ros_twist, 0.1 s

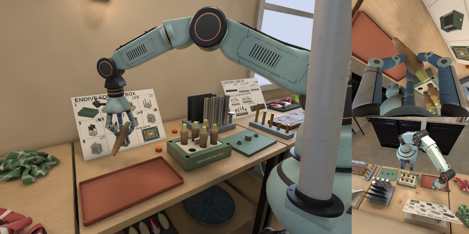R 476 428 159, 1 -4 -100, 31 -95 5, 33, tips 0 -22 145, 23 12 146, -22 11 145. Base. Camera -180 585 449, 80 -50 -34, -54 -84 0

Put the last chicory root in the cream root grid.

twist: {linear: {x: -0.114, y: -0.148, z: 0.124}, angular: {x: -0.42, y: -0.12, z: 0.12}}
gripper: {position: 0.018}
thumb: {thumb_x: 0.000, thumb_y: 0.000, thumb_z: 0.000}
index: {index_x: 0.000, index_y: 0.000, index_z: 0.000}
middle: {middle_x: 0.000, middle_y: 0.000, middle_z: 0.000}
cmd_vel: {linear: {x: 0.000, y: 0.000}, angular: {z: 0.00}}
